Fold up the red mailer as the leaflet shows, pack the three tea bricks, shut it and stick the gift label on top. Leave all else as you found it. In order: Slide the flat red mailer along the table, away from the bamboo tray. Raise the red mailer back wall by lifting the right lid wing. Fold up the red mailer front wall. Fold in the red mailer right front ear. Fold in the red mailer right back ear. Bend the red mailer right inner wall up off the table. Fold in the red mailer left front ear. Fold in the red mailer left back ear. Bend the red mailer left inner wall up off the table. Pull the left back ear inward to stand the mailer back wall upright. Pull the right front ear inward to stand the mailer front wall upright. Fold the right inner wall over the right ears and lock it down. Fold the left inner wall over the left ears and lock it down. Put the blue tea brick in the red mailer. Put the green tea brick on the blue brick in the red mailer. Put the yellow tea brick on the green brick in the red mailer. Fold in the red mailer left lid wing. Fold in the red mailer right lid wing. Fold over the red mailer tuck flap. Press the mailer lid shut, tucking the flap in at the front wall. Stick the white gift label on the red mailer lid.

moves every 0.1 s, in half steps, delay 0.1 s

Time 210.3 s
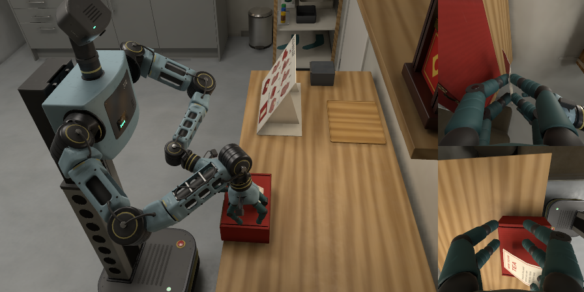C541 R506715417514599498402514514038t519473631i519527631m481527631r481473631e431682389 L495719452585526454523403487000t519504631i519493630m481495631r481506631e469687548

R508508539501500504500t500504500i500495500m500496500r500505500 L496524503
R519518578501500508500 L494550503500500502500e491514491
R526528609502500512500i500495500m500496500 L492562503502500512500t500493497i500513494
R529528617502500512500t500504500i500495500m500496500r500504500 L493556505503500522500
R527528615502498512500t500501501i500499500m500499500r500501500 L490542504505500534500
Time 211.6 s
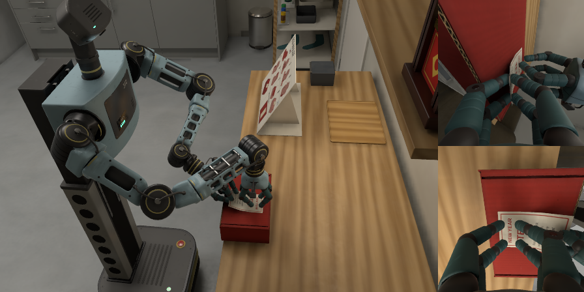C541 R513735446503600500401503514016t519482630i519515630m481515629r481485630e444688410 L493733452576547456545412484000t519505631i519493630m481495631r481506631e468689549

Rt500499501 Li500512494
Ri500505502m500505502r500496501
Ri500506502m500506502r500495501 L498498500
Rt500498501i500507502m500507502r500495501
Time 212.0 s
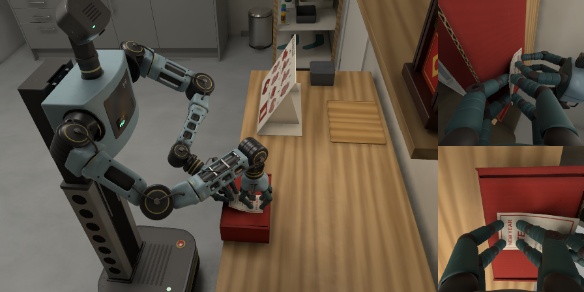C541 R513735446503600500401503514018t519482630i519516630m481516630r481483630e444688410 L493733452576547456545412485000t519505631i519493630m481495631r481506631e468689549

R496512501i500507502m500507502r500495501
Ri500508502m500508502r500495501 L496496501t500496498i500506497m500510495r500491496
Ri500509503m500508503 L494496501500500498500t500501500i500501500m500499500r500499500
Rt500497502m500509503r500495502 L492494501499500496500t500502500i500498500m500498500r500502500
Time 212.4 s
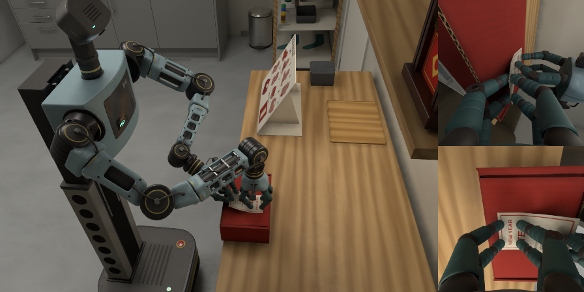C541 R513735446503600500401503514018t519482630i519516630m481517630r481481630e444688410 L493733452576547456545412485000t519505631i519492631m481495631r481507631e468689549

Rt500496502i500510503m500509503 L492494501499500494500t500504500i500496500m500496500r500504500
Ri500510503m500510503 L486492502t500510500i500490500m500490499r500511500
Rt500495502i500510503m500510503r500498501 L478494503i500490500m500490499r500508500
Rt500494502i500510503m500510503 L468494505i500495500m500492498
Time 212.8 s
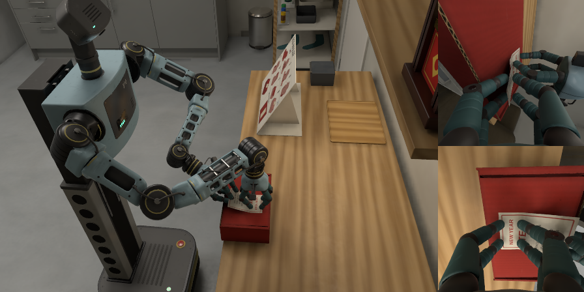C541 R513735446503600500401503514022t519481632i519519631m481519631r481479632e444688410 L492732453578545456543411485012t519514631i519485631m481484633r481514631e467689549

Rt500497500i500509502r500499500 L460494504501502504500m500496497
Rt500497500 L453488512501500508500
Ri500502501m500502501r500502500 L445478521502500514500m500501497
Rt500501499i500496500m500497500r500502499 L450472542502498512500m500503497
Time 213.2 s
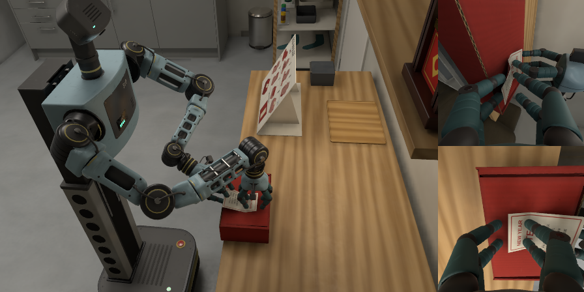C541 R512735447501600500401501514037t519478632i519532633m481531633r481478632e444687411 L486730454577548457546412485017t519516631i519483631m481479631r481516631e467690549

Ri500492499m500493499 L482472566503496506500m500504499
Rt500502499i500490499m500492499 L518480586504492499500m500503501
Ri500490499m500491499r500501500 L541484601505490495500
Rt500501500i500489499m500490499 L546484610505488493500
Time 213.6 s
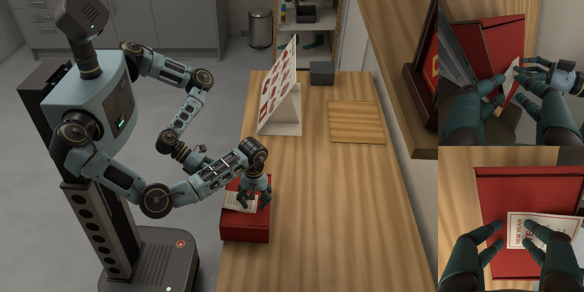C541 R512735447501600500401501514033t519480631i519528632m481527632r481480631e444687411 L485726467577550460548414485017t519516631i519483631m481483630r481516631e468687560

Ri500487498m500489499 L547482614505488491500e498462598
Ri500486498m500488498 L547484616505488491500
Ri500486498m500489498 L547482614505488491500
Ri500496499m500487498 L547482614505488491500
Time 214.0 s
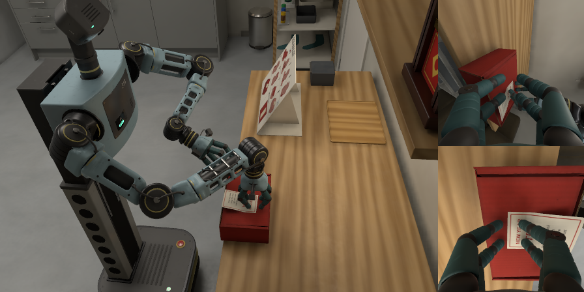C541 R512735447501600501401501513019t519481631i519516631m481524632r481481631e444688411 L493723487582547466544412485017t519516631i519483631m481483631r481516631e467681577

Ri500502500m500487498r500499500 L545482614505488493500
Ri500505500m500489498 L538486595503488493500
Ri500505501 L523492557
Rt500498501i500505501r500497500
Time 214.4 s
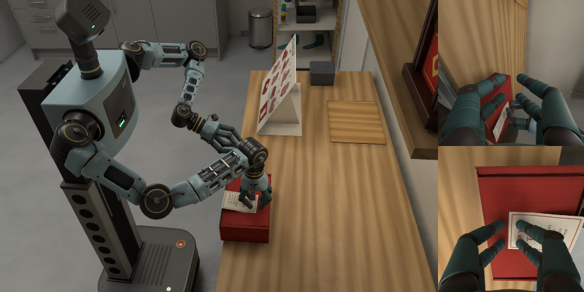C541 R512735447503600500401503514017t519482630i519516630m481513630r481483630e444688410 L499721504585544472542410486017t519516631i519483631m481483631r481516631e461675592

Ri500506501m500499500r500496501
Rt500496501i500506502m500504501 L500500500
Rt500496502i500507503m500506502r500496502
Rt500495502m500508502r500495502 L495502493
Ri500508503m500509502 L478510463503496508500
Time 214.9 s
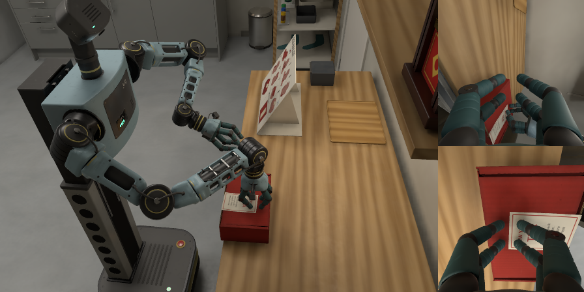C541 R512735447503600500401503514018t519483630i519517630m481513630r481482630e444688410 L500720504586544473542410487017t519516631i519483631m481483631r481516631e461675592

Rt500495502m500509502r500495502 L460518427505490517500
Rt500495502i500509503m500508502r500495502 L445524399506486523500e546550373
Rt500495502m500508502 L437526389506486525500e538552358
Rt499494501i500509502r500495501 L436528389506486525500e521550355
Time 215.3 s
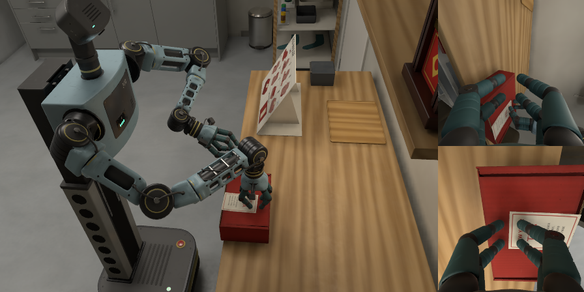C541 R513735447503600500401503514020t519482631i519518631m481518631r481481631e444688411 L493724493583552479551415487017t519516631i519483631m481483631r481516631e467683574

Ri500509502m500507501 L437528389506486525500
Ri500510502r500495501 L445530387506488523500
L453532386503490520500
Rt500496501r500496501 L469536385502494514500
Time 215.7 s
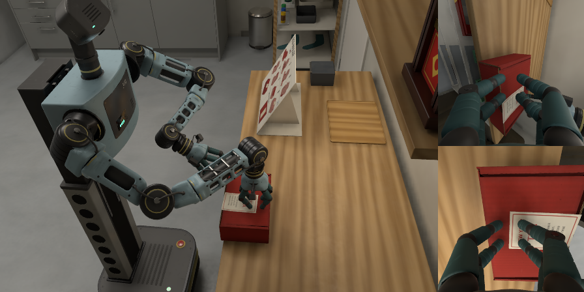C541 R513735447503600500401503514023t518479631i519519631m481521631r481480631e444688411 L483729474576564488563423489017t519516631i519483631m481483631r481516631e467690550

L484538387502496510500
Rt501497501i500509502m500503502 L496534401
Rr500497501 L504528422
L512518449
